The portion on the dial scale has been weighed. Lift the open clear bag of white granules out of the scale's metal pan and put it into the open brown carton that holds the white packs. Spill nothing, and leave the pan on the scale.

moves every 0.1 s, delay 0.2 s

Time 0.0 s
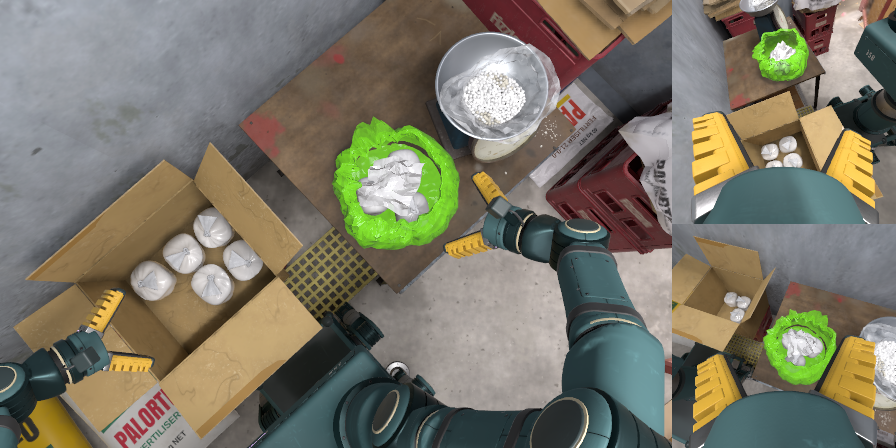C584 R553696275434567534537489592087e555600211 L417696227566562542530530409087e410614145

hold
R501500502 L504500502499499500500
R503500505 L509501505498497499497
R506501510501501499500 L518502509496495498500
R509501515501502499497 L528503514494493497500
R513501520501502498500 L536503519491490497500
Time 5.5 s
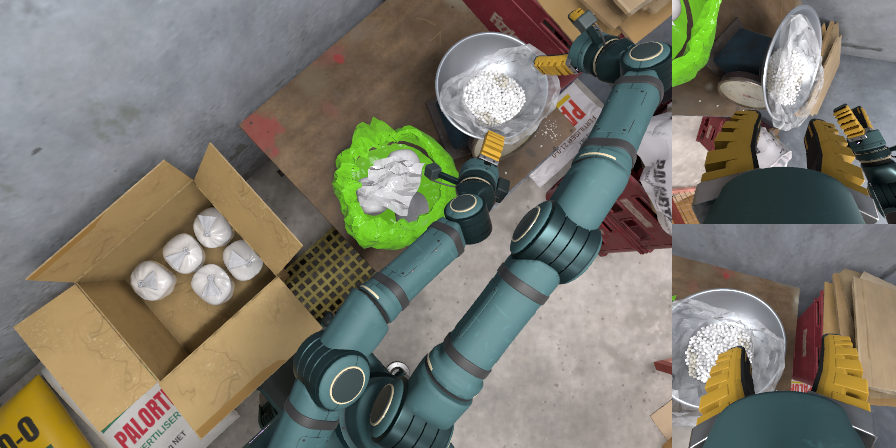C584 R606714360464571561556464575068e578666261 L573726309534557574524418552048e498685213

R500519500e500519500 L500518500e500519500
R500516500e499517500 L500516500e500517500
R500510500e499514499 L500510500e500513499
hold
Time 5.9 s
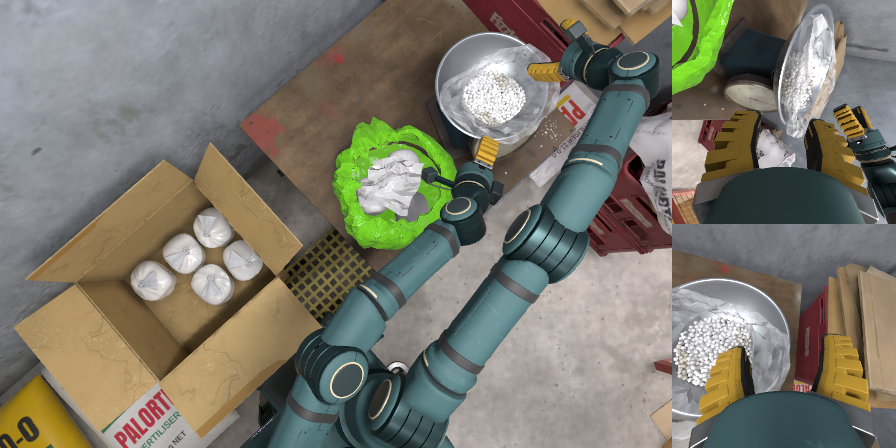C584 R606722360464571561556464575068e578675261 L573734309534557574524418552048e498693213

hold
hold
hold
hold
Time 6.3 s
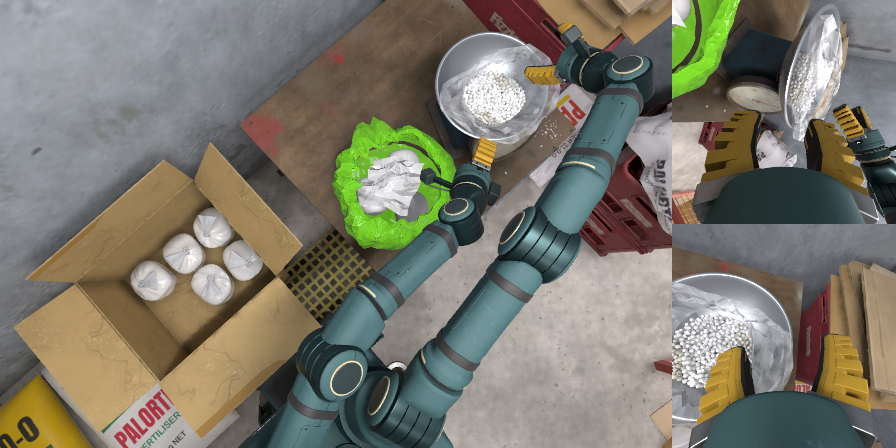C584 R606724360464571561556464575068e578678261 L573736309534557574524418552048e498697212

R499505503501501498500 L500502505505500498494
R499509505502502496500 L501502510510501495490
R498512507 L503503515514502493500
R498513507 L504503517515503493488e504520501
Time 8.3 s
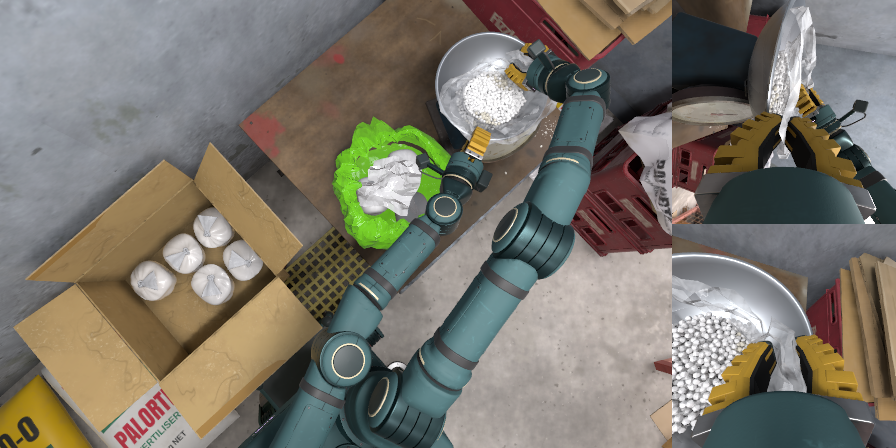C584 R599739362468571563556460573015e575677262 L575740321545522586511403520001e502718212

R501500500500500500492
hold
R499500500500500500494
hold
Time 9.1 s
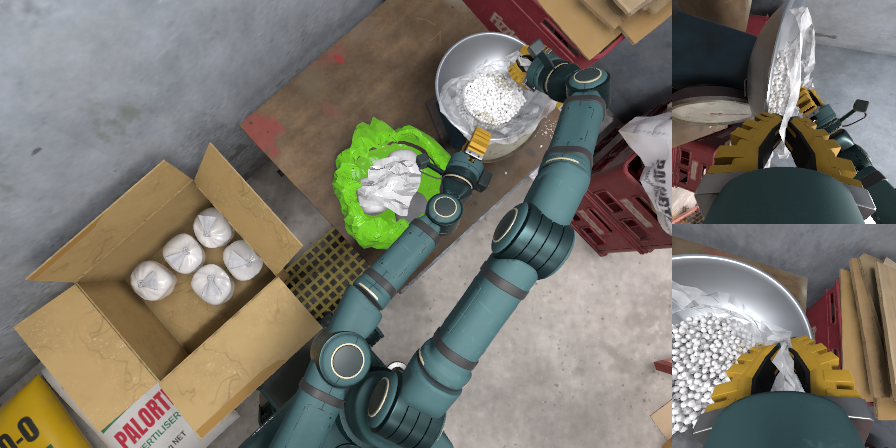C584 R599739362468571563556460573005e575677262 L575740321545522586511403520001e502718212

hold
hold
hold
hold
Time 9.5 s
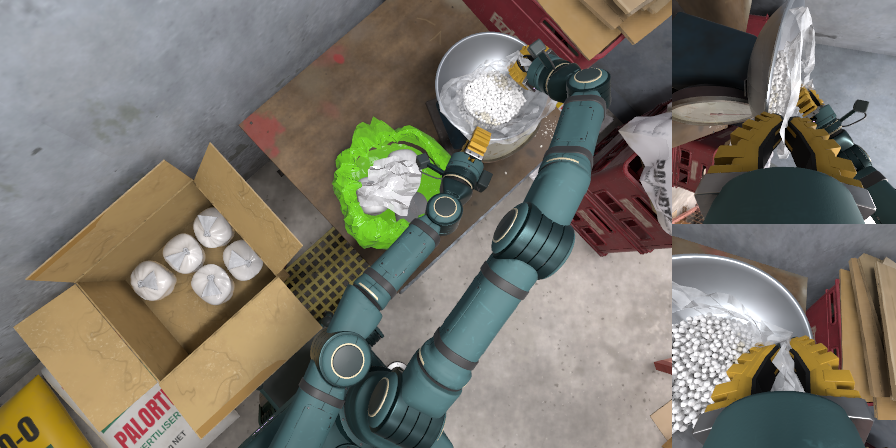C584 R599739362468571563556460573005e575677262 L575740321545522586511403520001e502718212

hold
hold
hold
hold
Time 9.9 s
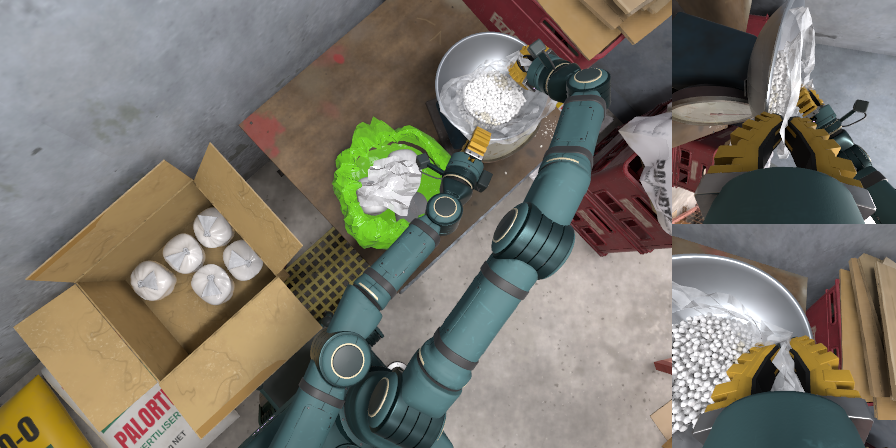C584 R599739362468571563556460573005e575677262 L575740321545522586511403520001e502718212

hold
hold
hold
hold
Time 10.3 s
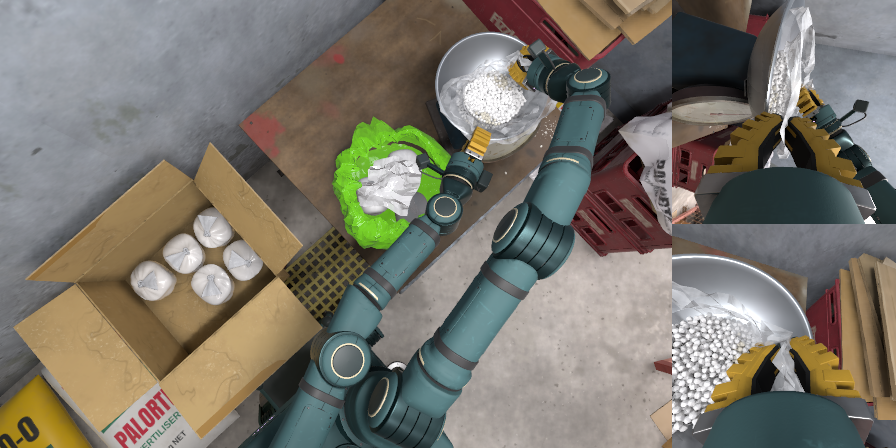C584 R599739362468571563556460573005e575677262 L575740321545522586511403520001e502718212

hold
hold
hold
hold
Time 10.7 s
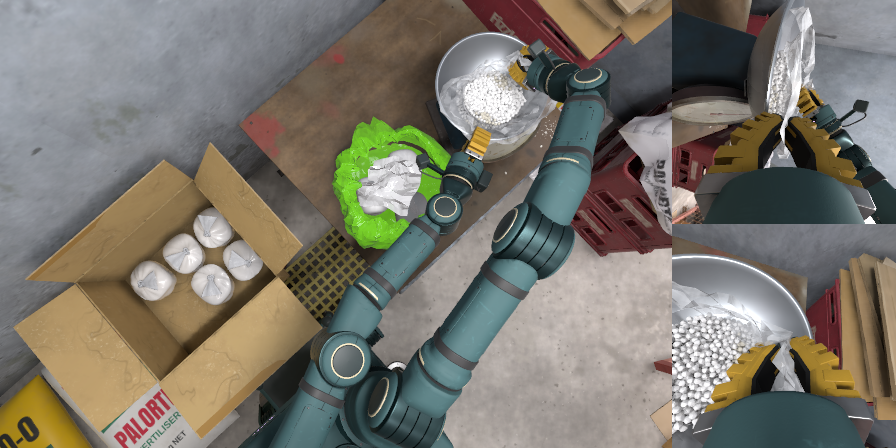C584 R599739362468571563556460573005e575677262 L575740321545522586511403520001e502718212

hold
hold
hold
hold
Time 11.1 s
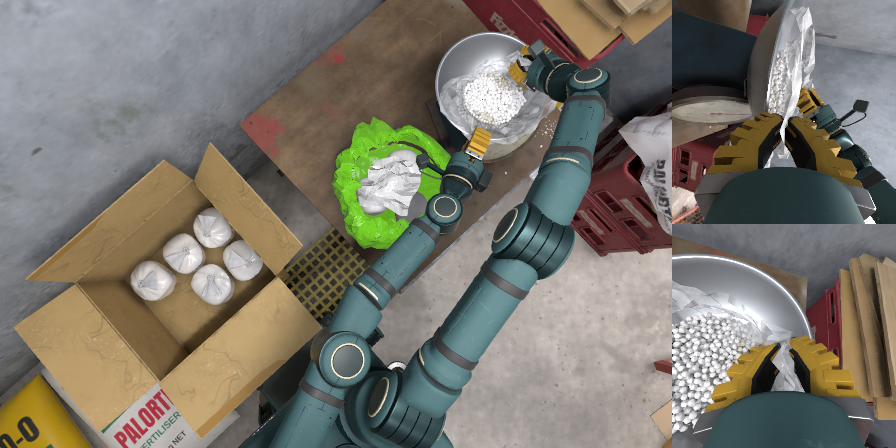C584 R599739362468571563556460573005e575677262 L575740321545522586511403520001e502718212

hold
hold
hold
hold
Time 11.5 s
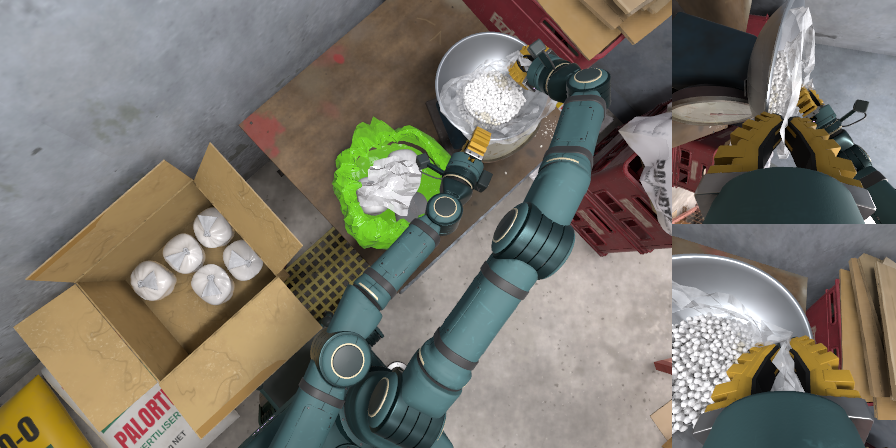C584 R599739362468571563556460573005e575677262 L575740321545522586511403520001e502718212

hold
hold
hold
hold
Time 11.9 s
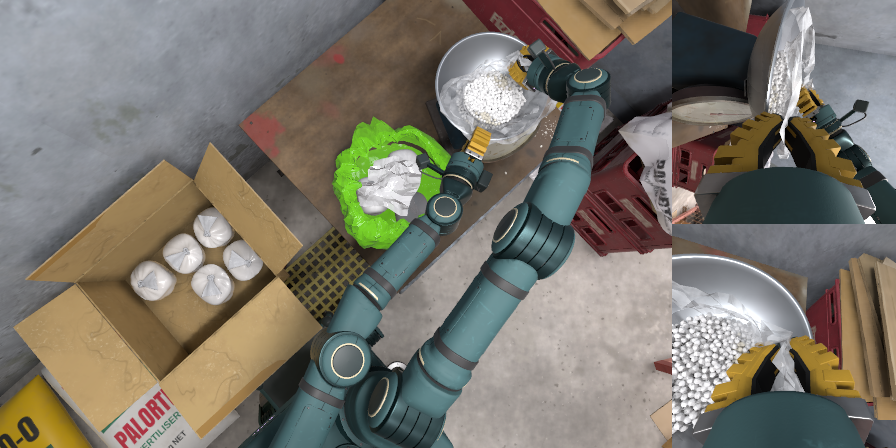C584 R599739362468571563556460573005e575677262 L575740321545522586511403520001e502718212

hold
hold
hold
hold
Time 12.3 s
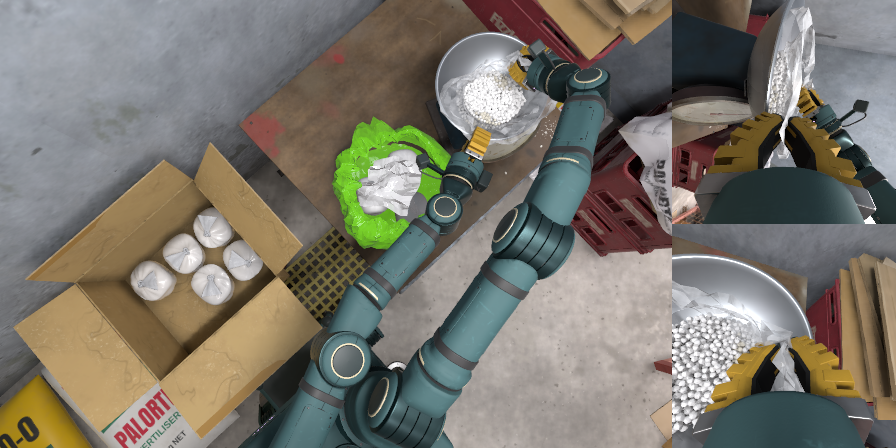C584 R599739362468571563556460573005e575677262 L575740321545522586511403520001e502718212

hold
hold
hold
hold
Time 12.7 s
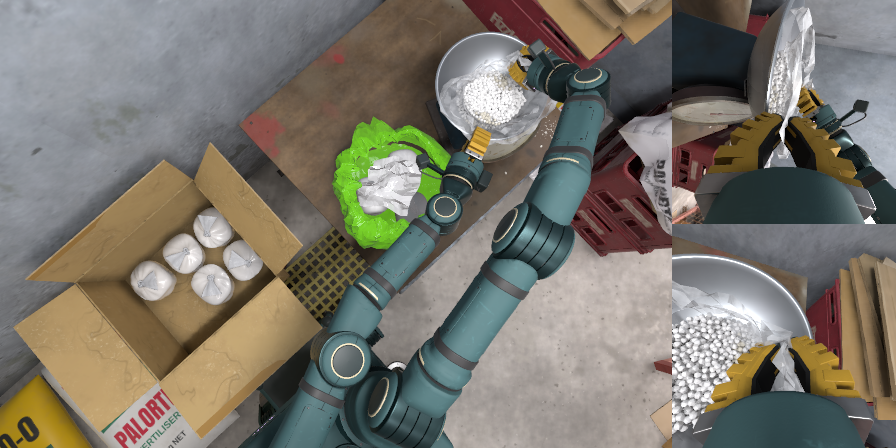C584 R599739362468571563556460573005e575677262 L575740321545522586511403520001e502718212

hold
hold
hold
hold
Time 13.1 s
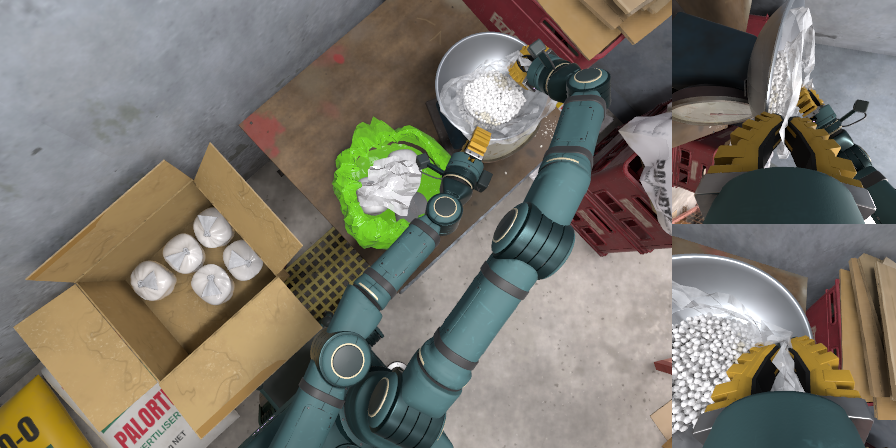C584 R599739362468571563556460573005e575677262 L575740321545522586511403520001e502718212

hold
hold
hold
hold
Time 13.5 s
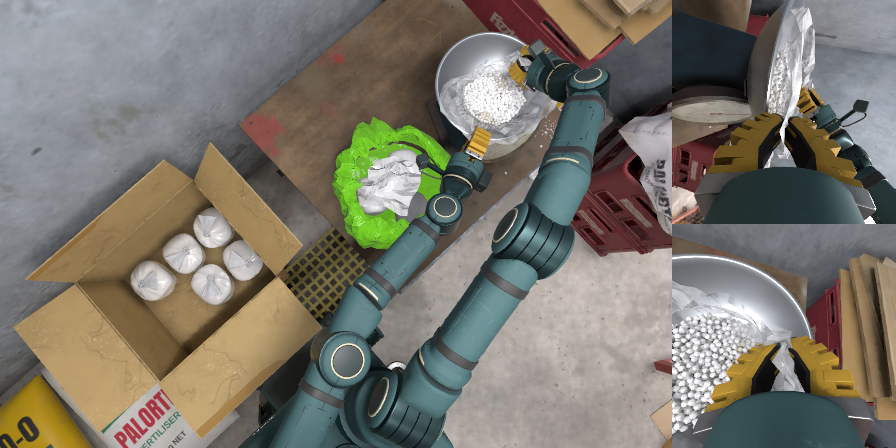C584 R599739362468571563556460573005e575677262 L575740321545522586511403520001e502718212

hold
hold
hold
L500499501500500500506
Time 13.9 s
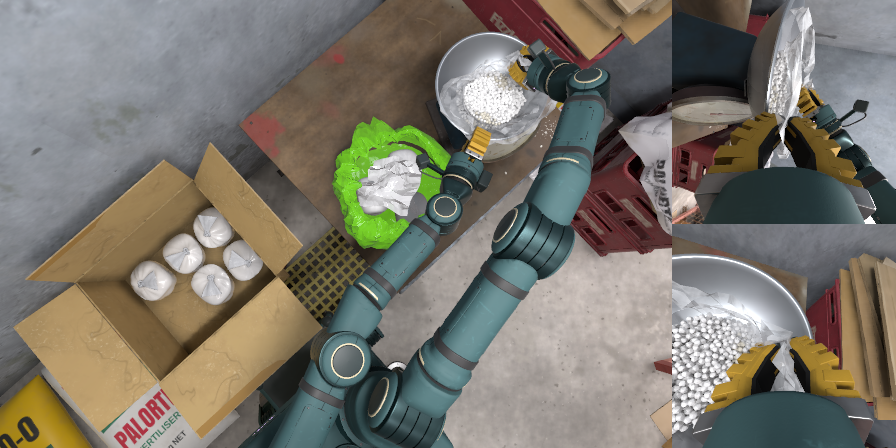C584 R599739362468571563556460573005e575677262 L575740321545522586511403520001e502718212

hold
hold
hold
hold
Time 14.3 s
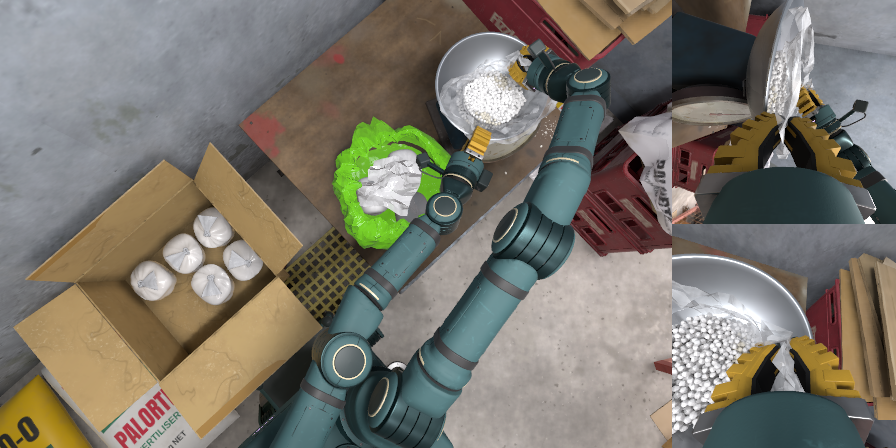C584 R599739362468571563556460573005e575677262 L575740321545522586511403520001e503718212

hold
hold
hold
hold
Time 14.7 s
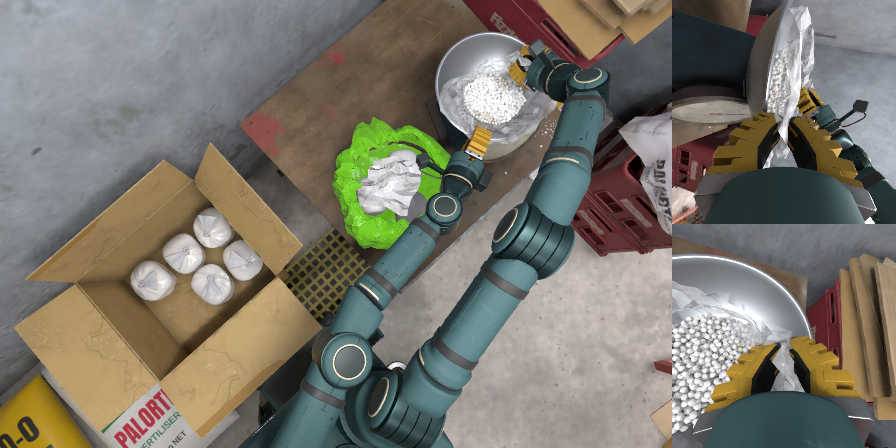C584 R599739362468571563556460573005e575677262 L575740321545522586511403520005e503718212

hold
hold
hold
hold
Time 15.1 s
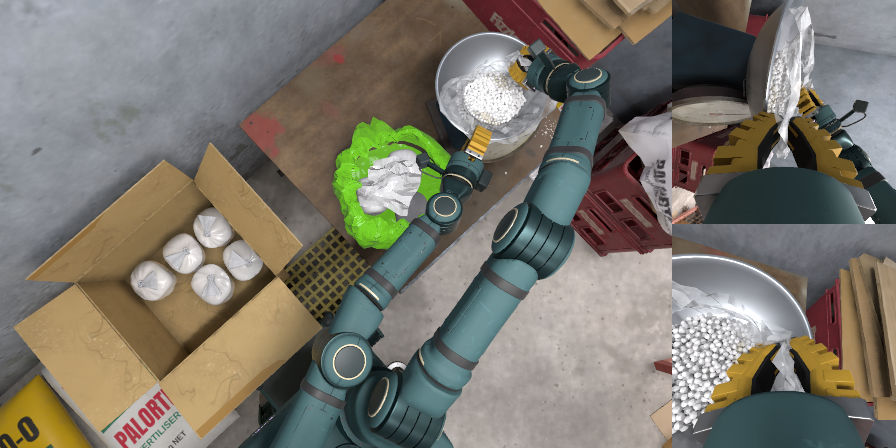C584 R599739362468571563556460573005e575677262 L575740321545522586511403520005e503718212

hold
hold
hold
hold
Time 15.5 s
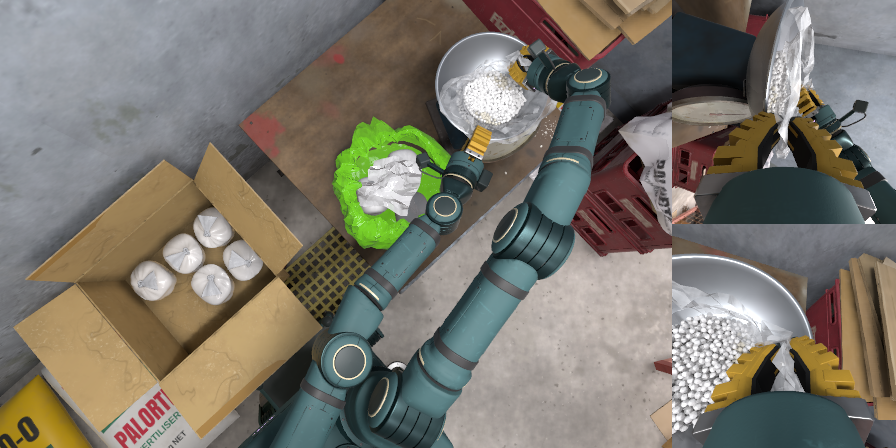C584 R599739362468571563556460573005e575677262 L575740321545522586511403520005e503718212

hold
hold
hold
hold
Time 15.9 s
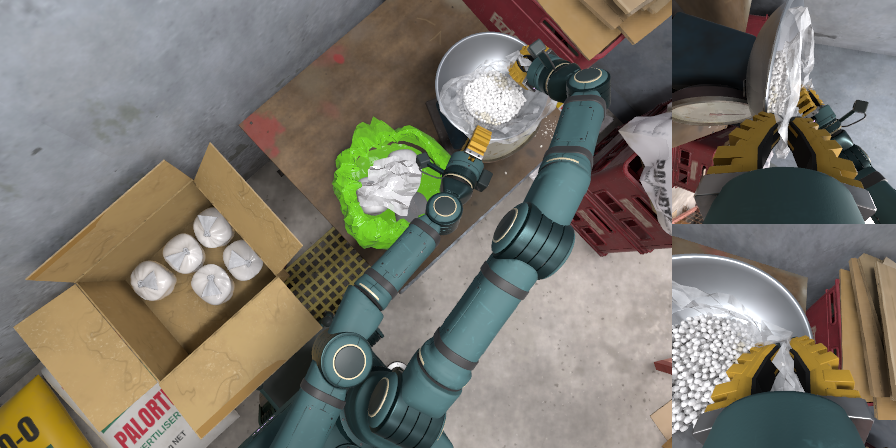C584 R599739362468571563556460573005e575677262 L575740321545522586511403520005e503718212

hold
hold
hold
hold
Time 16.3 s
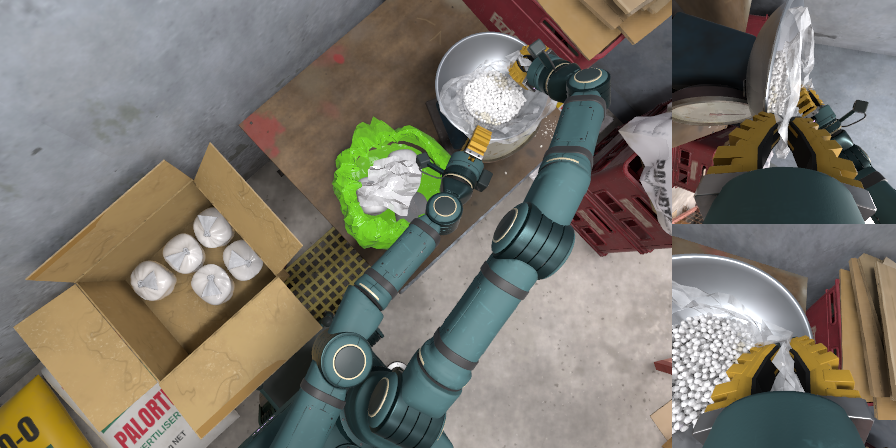C584 R599739362468571563556460573005e575677262 L575740321545522586511403520005e503718212

hold
hold
hold
hold
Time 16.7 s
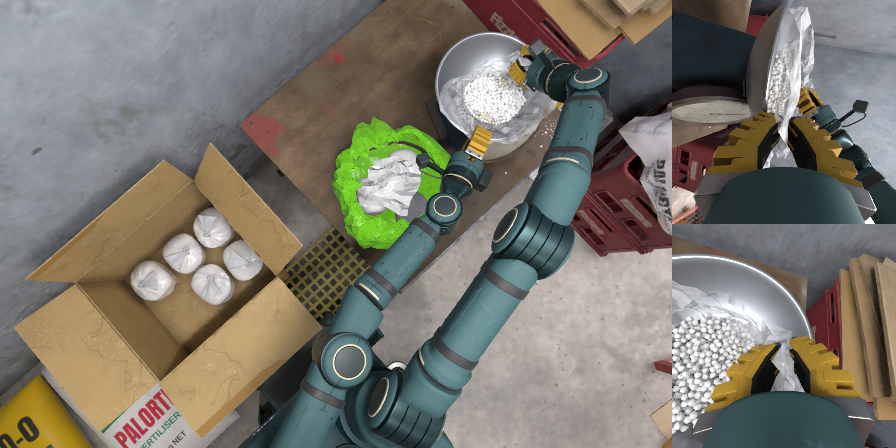C584 R599739362468571563556460573005e575677262 L575740321545522586511403520005e503718212

hold
hold
hold
hold
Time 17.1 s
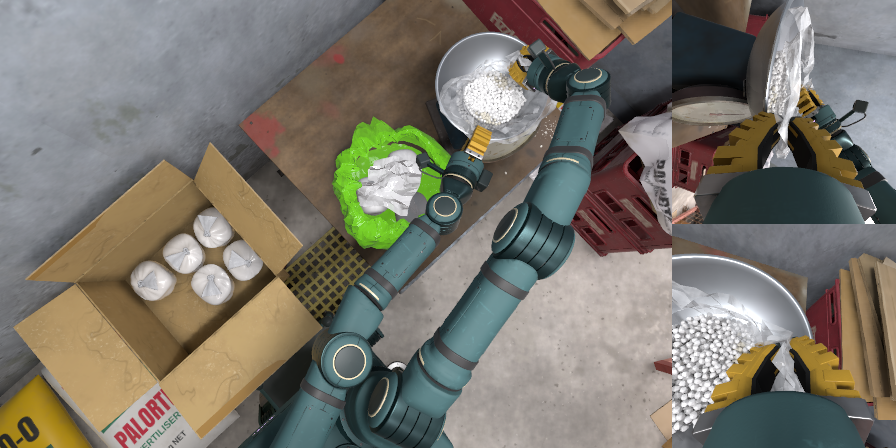C584 R599739362468571563556460573005e575677262 L575740321545522586511403520005e503718212

hold
hold
hold
hold
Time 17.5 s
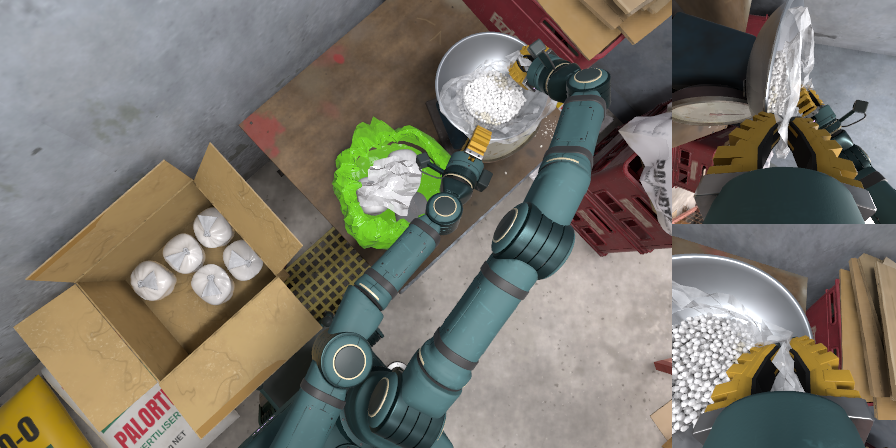C584 R599739362468571563556460573005e575677262 L575740321545522586511403520005e503718212

hold
hold
hold
hold
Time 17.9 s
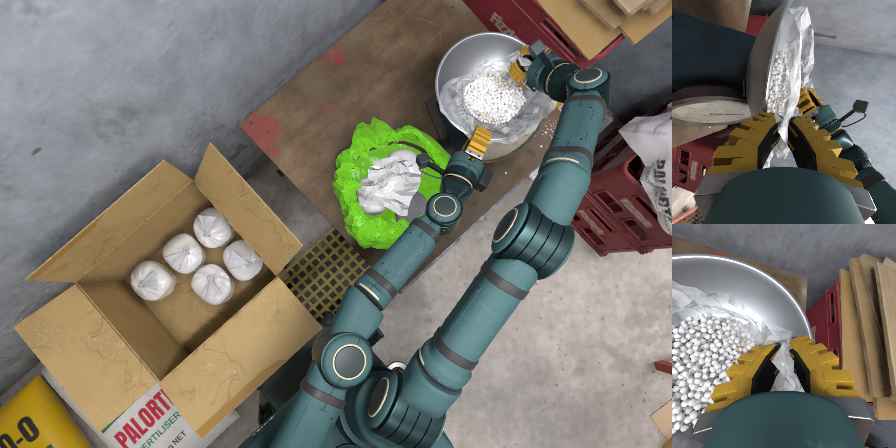C584 R599739362468571563556460573005e575677262 L575740321545522586511403520005e503718212

hold
hold
hold
hold
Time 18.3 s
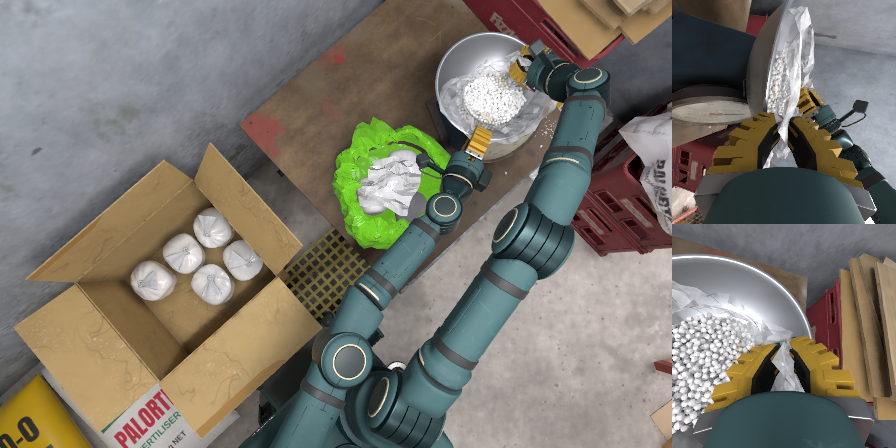C584 R599739362468571563556460573005e575677262 L575740321545522586511403520005e503718212

hold
hold
hold
hold
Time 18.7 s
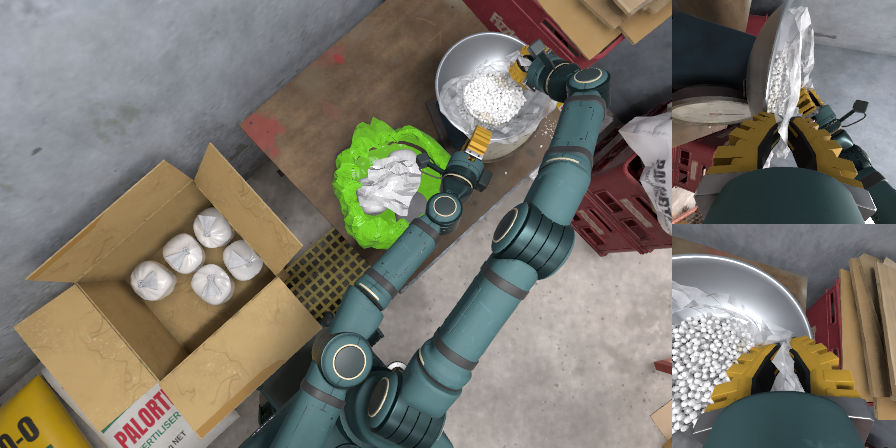C584 R599739362468571563556460573005e575677262 L575740321545522586511403520005e503718212

hold
hold
hold
hold
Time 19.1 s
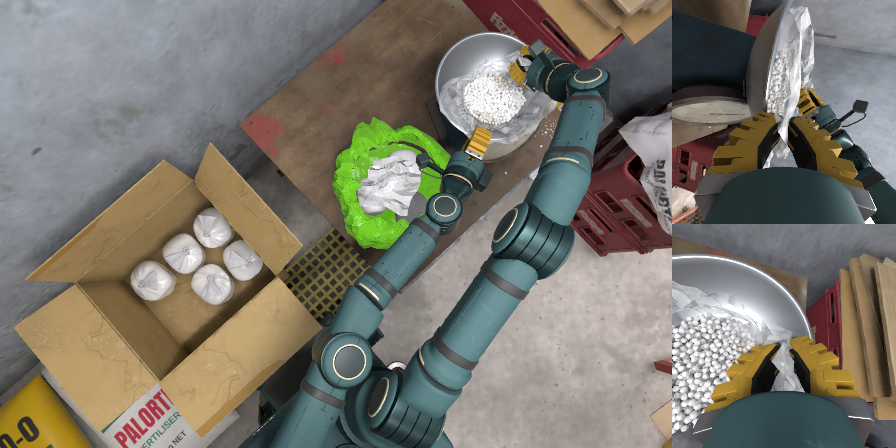C584 R599739362468571563556460573005e575677262 L575740321545522586511403520005e503718212

hold
hold
hold
hold
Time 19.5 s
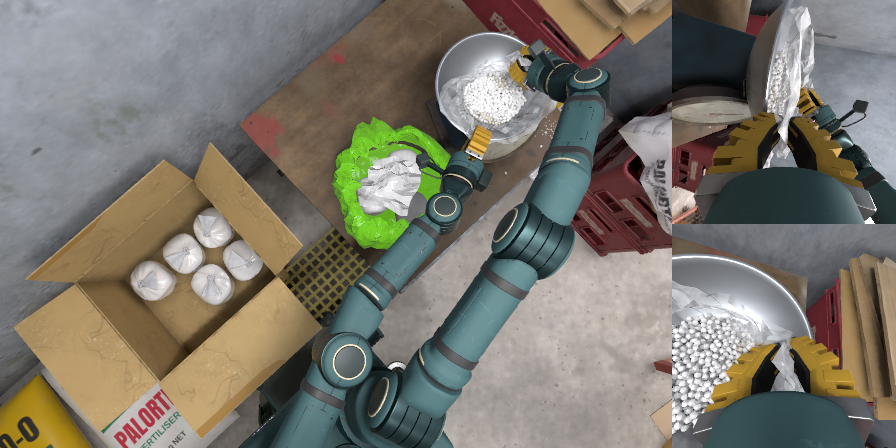C584 R599739362468571563556460573005e575677262 L575740321545522586511403520005e503718212

hold
hold
hold
hold
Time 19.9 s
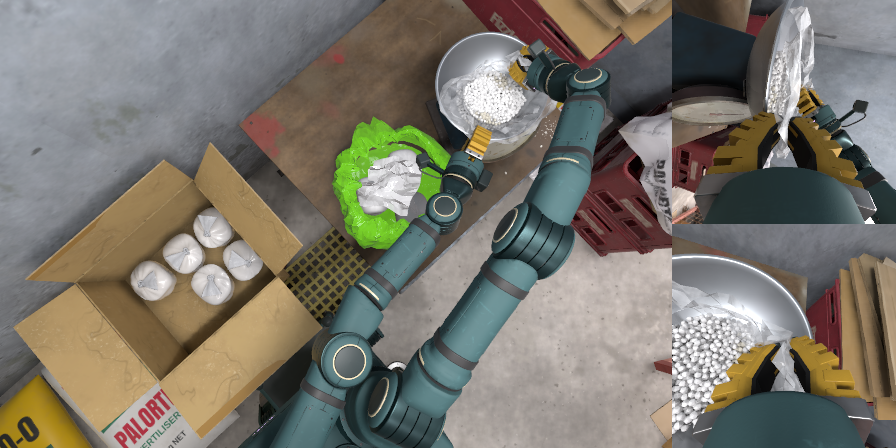C584 R599739362468571563556460573005e575677262 L575740321545522586511403520005e503718212

hold
hold
hold
hold
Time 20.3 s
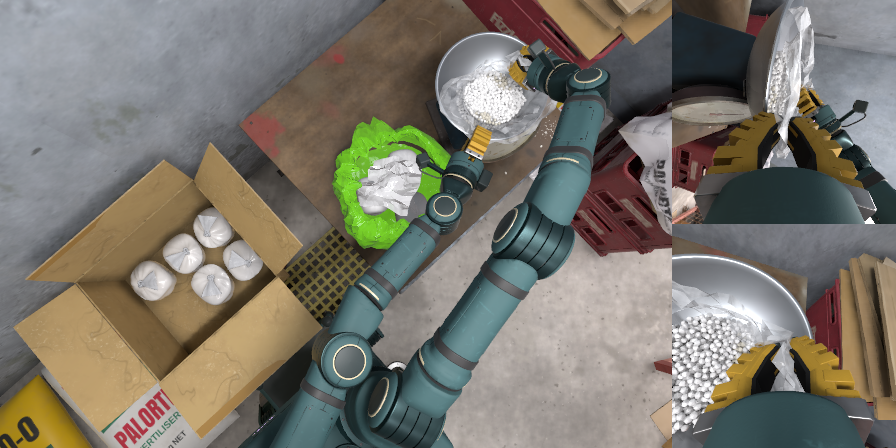C584 R599739362468571563556460573005e575677262 L575740321545522586511403520005e503718212

hold
hold
hold
hold
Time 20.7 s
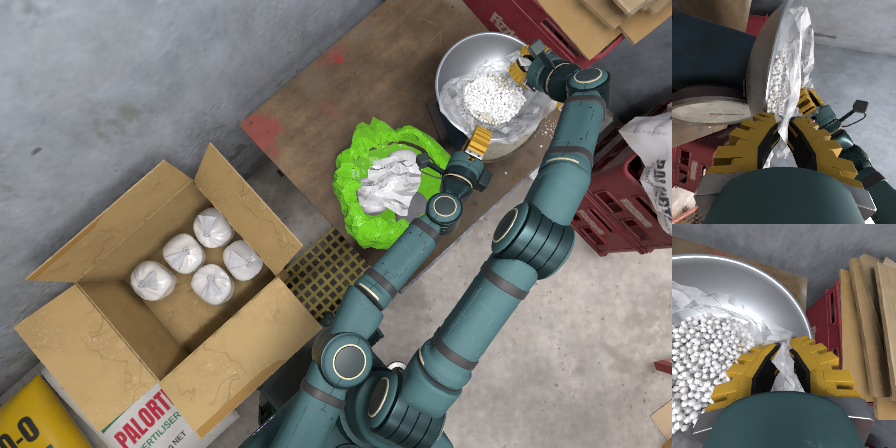C584 R599739362468571563556460573005e575677262 L575740321545522586511403520005e503718212

hold
hold
hold
hold
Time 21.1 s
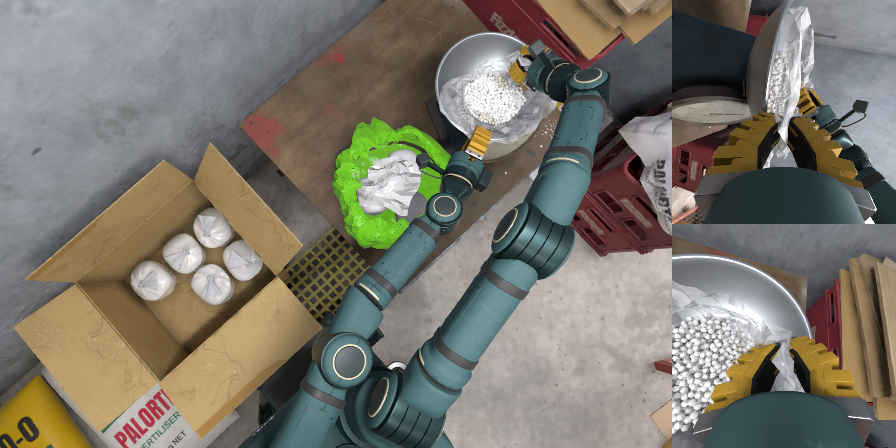C584 R599739362468571563556460573005e575677262 L575740321545522586511403520005e503718212

hold
hold
hold
hold
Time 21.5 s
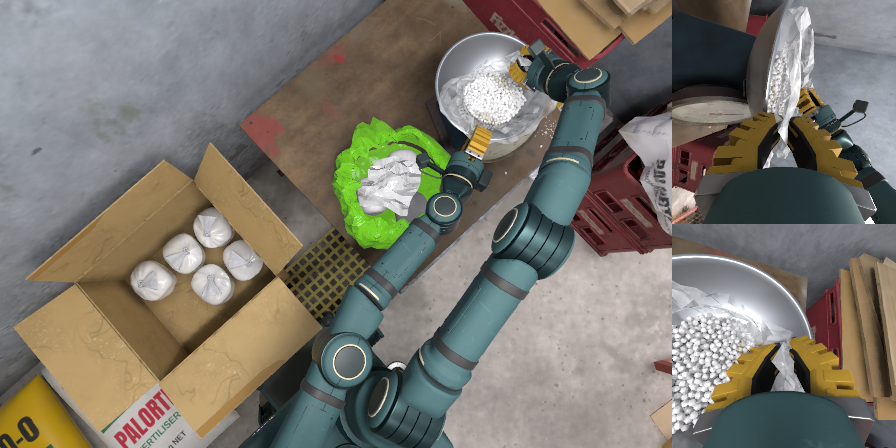C584 R599739362468571563556460573005e575677262 L575740321545522586511403520005e503718212

hold
hold
hold
hold
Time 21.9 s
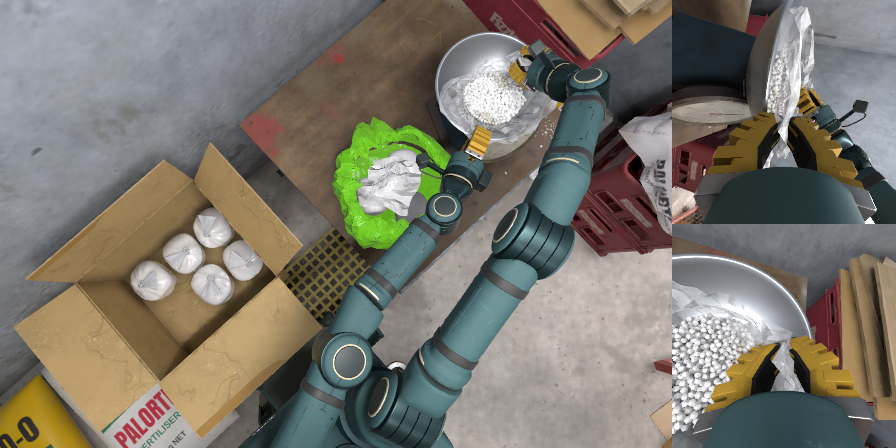C584 R599739362468571563556460573005e575677262 L575740321545522586511403520005e503718212

hold
hold
hold
hold
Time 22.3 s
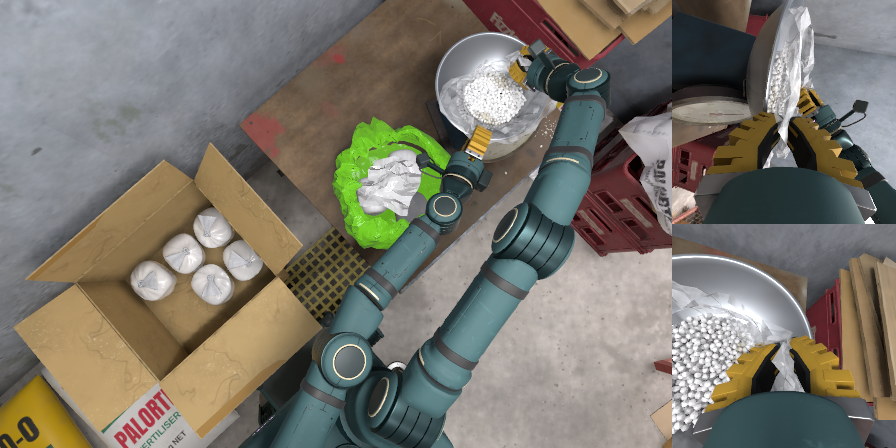C584 R599739362468571563556460573005e575677262 L575740321545522586511403520005e503718212

hold
hold
hold
hold
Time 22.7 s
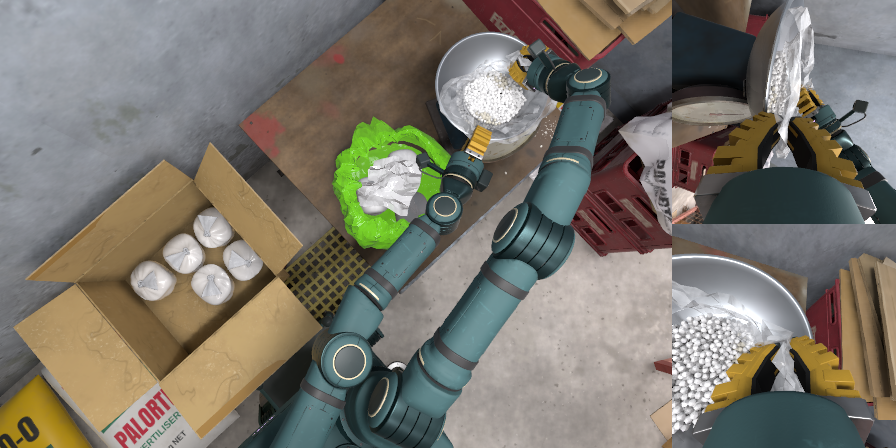C584 R599739362468571563556460573005e575677262 L575740321545522586511403520005e503718212

hold
hold
hold
hold
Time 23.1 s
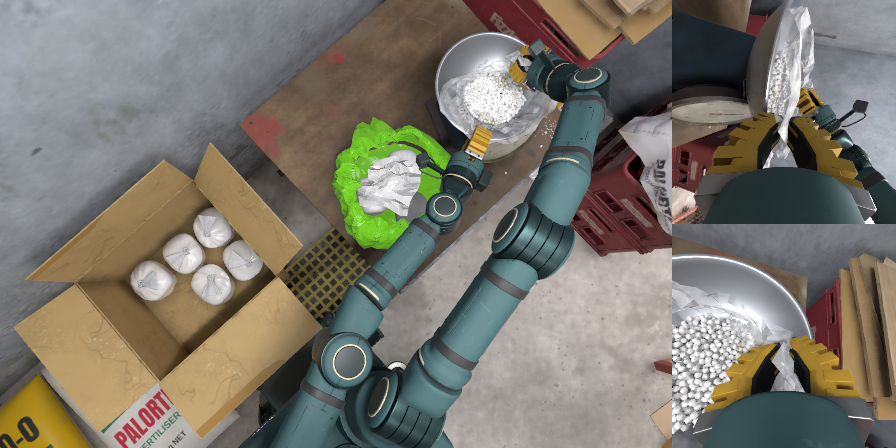C584 R599739362468571563556460573005e575677262 L575740321545522586511403520005e503718212

hold
hold
hold
hold
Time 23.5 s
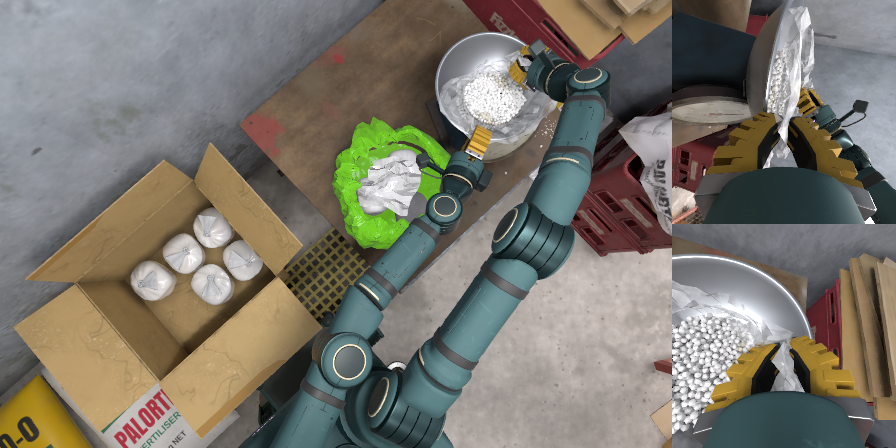C584 R599739362468571563556460573005e575677262 L575740321545522586511403520005e503718212

hold
hold
hold
hold
